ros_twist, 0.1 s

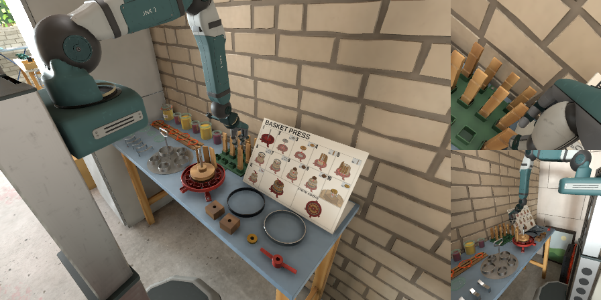R 563 -36 986, -4 6 -100, 98 -17 -5, 7, tips 15 31 125, 15 62 126, 7 44 75. Base. Camera -139 -568 1535, 63 55 -55, 62 -78 -7

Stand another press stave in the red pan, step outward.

twist: {linear: {x: 0.002, y: -0.006, z: -0.109}, angular: {x: -0.08, y: -0.06, z: 0.09}}
gripper: {position: 0.000}
thumb: {thumb_x: 0.000, thumb_y: 0.022, thumb_z: 0.000}
index: {index_x: 0.011, index_y: -0.016, index_z: 0.002}
middle: {middle_x: 0.000, middle_y: 0.000, middle_z: 0.000}
cmd_vel: {linear: {x: 0.000, y: 0.000}, angular: {z: 0.00}}
